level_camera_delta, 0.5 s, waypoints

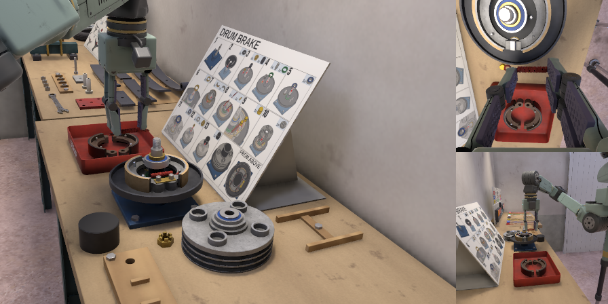R -157 270 757, -1 100 1, -87 0 -49, 38. Base. Camera 410, 3 39 92, 100 -7 0

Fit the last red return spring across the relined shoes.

R543520484499505499498 B500500500
